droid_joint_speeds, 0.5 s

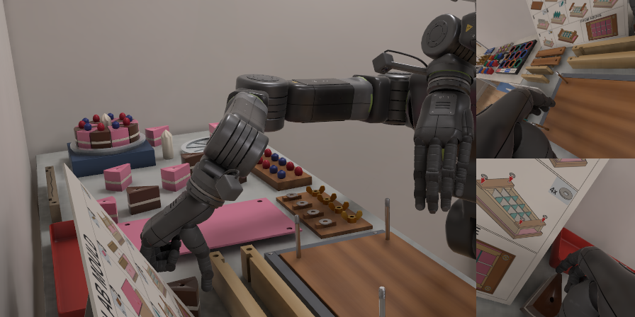R joints 107 10 -96 60 63 -84 82, 688 -85 908, -1 0 -100, 86 -51 0, 50, tips 15 2 125, 15 92 126, 6 43 74, -10 40 66, -21 39 59. L joints 144 28 -98 131 100 -98 127, 356 101 1014, 0 0 -100, -87 -50 0, 96, tips 15 12 123, 21 -106 124, 4 -106 125, -13 -107 122, -28 -104 102. Torso joints 188. Base. Camera 1089 675 1337, -55 -79 -28, -81 59 -7

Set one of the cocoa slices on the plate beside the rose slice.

[-0.01, 0.00, 0.01, 0.00, -0.01, 0.00, 0.00, 0.53, 0.000, 0.003, -0.001, 0.000, -0.003, -0.002, 0.000, 0.000, 0.003, 0.000, 0.000, 0.003, 0.001, 0.000, 0.003, 0.00, 0.00, 0.00, 0.00, 0.00, 0.00, 0.00, 0.00, 0.000, 0.000, 0.000, 0.000, 0.000, 0.000, 0.000, 0.000, 0.000, 0.000, 0.000, 0.000, 0.000, 0.000, 0.000, 0.000, 0.000, 0.000, 0.000]
